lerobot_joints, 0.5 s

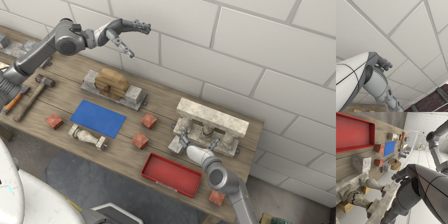R joints 15 73 -40 112 -68 15 49, 559 -256 244, 88 13 -45, -21 97 -14, 104, tips 9 -10 133, 25 112 135, 6 113 135, -11 113 131. L joints 42 44 -19 102 -104 37 -108, 663 56 529, 8 -99 -14, -100 -8 -2, 104, tips 9 10 133, 25 -112 135, 7 -113 135, -11 -113 131. Torso joints 818. Base. Camera 115 -332 1243, 43 21 -88, 46 -89 1
{"right_j1.pos": 14.5, "right_j2.pos": 72.8, "right_j3.pos": -40.3, "right_j4.pos": 111.6, "right_j5.pos": -68.5, "right_j6.pos": 15.1, "right_j7.pos": 48.5, "right_grip.pos": 100, "right_thumb_x.pos": 8.8, "right_thumb_y.pos": -10.0, "right_thumb_z.pos": 133.1, "right_index_x.pos": 24.9, "right_index_y.pos": 112.3, "right_index_z.pos": 134.9, "right_middle_x.pos": 6.5, "right_middle_y.pos": 112.7, "right_middle_z.pos": 135.3, "right_ring_x.pos": -11.4, "right_ring_y.pos": 113.1, "right_ring_z.pos": 131.3, "left_j1.pos": 42.0, "left_j2.pos": 43.5, "left_j3.pos": -19.3, "left_j4.pos": 101.6, "left_j5.pos": -104.4, "left_j6.pos": 36.8, "left_j7.pos": -108.2, "left_grip.pos": 100, "left_thumb_x.pos": 8.8, "left_thumb_y.pos": 9.9, "left_thumb_z.pos": 133.1, "left_index_x.pos": 24.9, "left_index_y.pos": -112.5, "left_index_z.pos": 134.8, "left_middle_x.pos": 6.5, "left_middle_y.pos": -112.5, "left_middle_z.pos": 135.3, "left_ring_x.pos": -11.4, "left_ring_y.pos": -113.2, "left_ring_z.pos": 131.3, "t1.pos": 817.9, "forward.pos": 0.0, "left.pos": 0.0, "turn_left.pos": 0.0}

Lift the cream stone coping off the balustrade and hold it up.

{"right_j1.pos": 15.7, "right_j2.pos": 71.1, "right_j3.pos": -48.8, "right_j4.pos": 108.9, "right_j5.pos": -64.0, "right_j6.pos": 7.5, "right_j7.pos": 54.2, "right_grip.pos": 100, "right_thumb_x.pos": 8.8, "right_thumb_y.pos": -9.9, "right_thumb_z.pos": 133.1, "right_index_x.pos": 24.9, "right_index_y.pos": 112.2, "right_index_z.pos": 134.9, "right_middle_x.pos": 6.5, "right_middle_y.pos": 112.7, "right_middle_z.pos": 135.4, "right_ring_x.pos": -11.4, "right_ring_y.pos": 113.0, "right_ring_z.pos": 131.4, "left_j1.pos": 41.9, "left_j2.pos": 43.5, "left_j3.pos": -19.3, "left_j4.pos": 101.5, "left_j5.pos": -104.3, "left_j6.pos": 36.7, "left_j7.pos": -108.4, "left_grip.pos": 100, "left_thumb_x.pos": 8.8, "left_thumb_y.pos": 9.9, "left_thumb_z.pos": 133.1, "left_index_x.pos": 24.9, "left_index_y.pos": -112.5, "left_index_z.pos": 134.8, "left_middle_x.pos": 6.5, "left_middle_y.pos": -112.5, "left_middle_z.pos": 135.3, "left_ring_x.pos": -11.4, "left_ring_y.pos": -113.2, "left_ring_z.pos": 131.3, "t1.pos": 818.4, "forward.pos": 0.1, "left.pos": 0.1, "turn_left.pos": 0.0}
